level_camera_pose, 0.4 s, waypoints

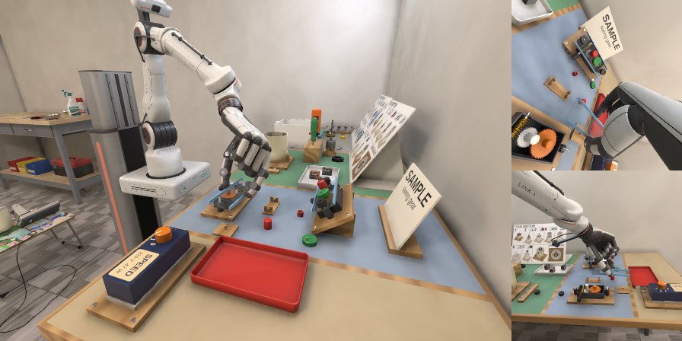R -51 238 543, -32 86 -39, 84 7 -53, 33, tips 21 29 177, 21 104 178, 9 63 89, -14 60 80, -31 60 72. Base. Camera 340, -1 34 94, 100 3 0
R487559386468586461584507447033t500500500i500500500m500500500r500500500l500500500 B500500500

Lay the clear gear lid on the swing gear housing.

R480560408476587456589501454018t500508499i500492499l501499501
